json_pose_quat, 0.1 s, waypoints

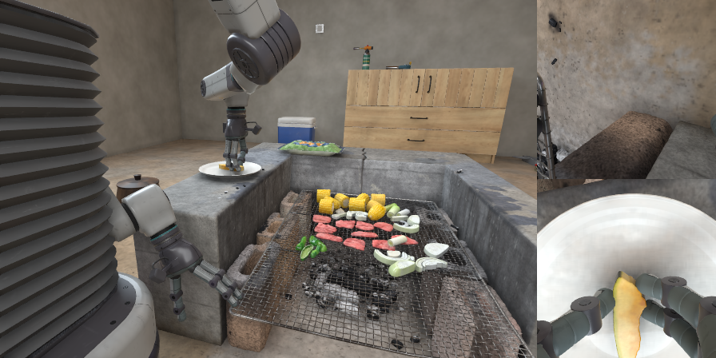R 690 -166 370, 0 -1 -100, -99 10 0, 16, tips 0 -16 145, 12 15 146, -12 18 147. L 285 -264 171, -1 -51 -86, 0 86 -51, 126, tips 0 75 146, 12 -74 147, -12 -74 146. Camera -191 -542 593, 92 29 -27, 30 -95 1
{"right": {"position": [0.690, -0.166, 0.370], "rotation": [0.001, 0.670, -0.743, 0.002], "gripper": 0.016, "thumb": [0.000, -0.016, 0.145], "index": [0.012, 0.015, 0.146], "middle": [-0.012, 0.018, 0.147]}, "left": {"position": [0.285, -0.264, 0.171], "rotation": [0.003, -0.002, -0.965, 0.264], "gripper": 0.126, "thumb": [0.000, 0.075, 0.146], "index": [0.012, -0.074, 0.147], "middle": [-0.012, -0.074, 0.146]}}

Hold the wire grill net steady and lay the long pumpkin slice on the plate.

{"right": {"position": [0.690, -0.166, 0.365], "rotation": [-0.001, 0.668, -0.745, -0.001], "gripper": 0.001, "thumb": [0.000, -0.007, 0.142], "index": [0.012, 0.010, 0.145], "middle": [-0.012, 0.010, 0.145]}, "left": {"position": [0.286, -0.259, 0.166], "rotation": [0.002, -0.001, -0.969, 0.248], "gripper": 0.117, "thumb": [0.000, 0.074, 0.145], "index": [0.012, -0.064, 0.149], "middle": [-0.012, -0.062, 0.150]}}
